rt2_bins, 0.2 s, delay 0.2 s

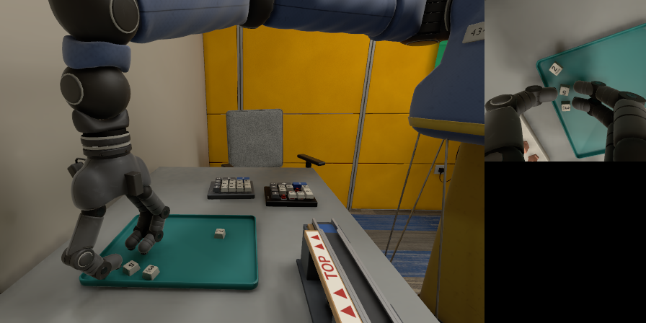R 955 -39 28, 0 0 -100, -68 -73 0, 24, tips 0 -24 159, 15 22 160, -15 22 160. Base. Camera 881 320 286, -32 -90 -29, -94 34 -1

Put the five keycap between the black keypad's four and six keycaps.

0 128 128 124 128 128 128 222 128 128 128 128 128 128 128 128 128 128 128 128
